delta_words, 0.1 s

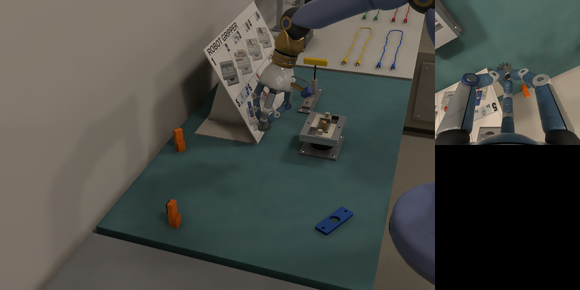R 96 688 1207, -28 96 -6, -92 -29 -26, 12, tips 0 -15 145, 11 8 145, -11 8 146. Camera 817, -2 54 84, 100 4 0

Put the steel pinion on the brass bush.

R right 62 away 22 ccw 8 close 12t500510495i487492492m513491492
